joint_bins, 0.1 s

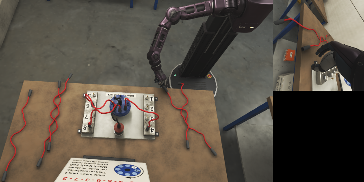R joints -13 76 -16 67 143 -42 -116, 374 -512 892, 28 -14 -95, 62 78 7, 34, tips 13 16 104, 20 63 106, 5 63 105, -8 34 55, -18 32 50. Torso joints 771. Base. Camera 1007 -770 2069, -44 8 -90, 2 100 8

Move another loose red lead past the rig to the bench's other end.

129 127 128 127 128 127 128 108 128 128 128 128 128 128 128 128 128 128 128 128 128 128 128 128 127 134 124
